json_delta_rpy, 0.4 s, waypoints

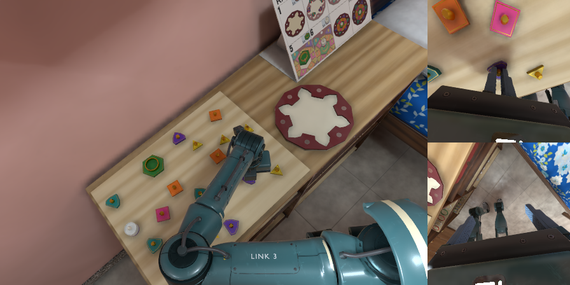R 371 -189 1053, 0 0 -100, 0 -100 0, 110. L 321 403 853, 0 -1 -100, -3 -100 1, 11. Base. Camera 37 441 1668, 45 7 -89, -8 -99 -11

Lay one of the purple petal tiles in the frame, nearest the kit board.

{"left": {"position": {"x": 9.7, "y": -10.8, "z": 37.4}, "rotation": {"roll": -0.1, "pitch": -0.4, "yaw": 3.4}, "grip": 0.07}}
